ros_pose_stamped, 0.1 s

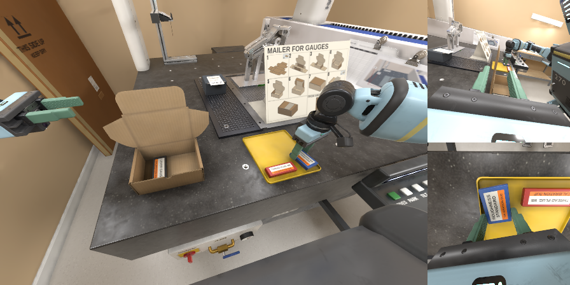R 449 -396 13, -1 0 -100, -24 97 1, 52. L 569 228 221, 0 -100 0, -100 0 0, 40. Base. Head -14 46. Camera 208 -20 400, 68 -17 -72, -25 -97 0
right_pose: {position: {x: 0.4490, y: -0.3964, z: 0.0131}, orientation: {x: 0.123, y: -0.992, z: -0.002, w: 0.005}}
right_gripper: {position: 0.0518}
left_pose: {position: {x: 0.5694, y: 0.2277, z: 0.2212}, orientation: {x: 0.498, y: -0.502, z: 0.500, w: 0.499}}
left_gripper: {position: 0.0397}
base: {forward: 0.0000, left: 0.0000, turn_left: 0.000}
head: {pan: -0.251, tilt: 0.799}

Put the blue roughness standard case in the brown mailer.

right_pose: {position: {x: 0.4502, y: -0.3845, z: 0.0531}, orientation: {x: 0.114, y: -0.993, z: -0.009, w: 0.011}}
right_gripper: {position: 0.0420}
left_pose: {position: {x: 0.5695, y: 0.2277, z: 0.2215}, orientation: {x: 0.498, y: -0.502, z: 0.500, w: 0.499}}
base: {forward: 0.0000, left: -0.0002, turn_left: -0.001}
head: {pan: -0.254, tilt: 0.797}
